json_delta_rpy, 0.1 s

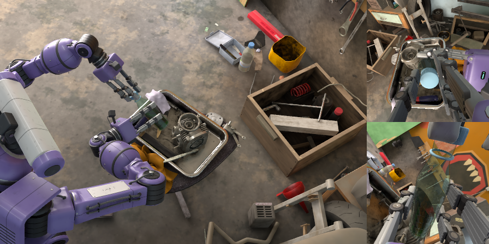R 719 114 584, 98 20 -1, 14 -67 73, 46. L 673 177 669, 43 -62 -65, -83 -55 -2, 32. Camera 251 -699 2062, 32 41 -85, 86 -50 9

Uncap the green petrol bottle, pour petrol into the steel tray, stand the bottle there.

{"right": {"grip": 0.29}, "left": {"grip": 0.15}}
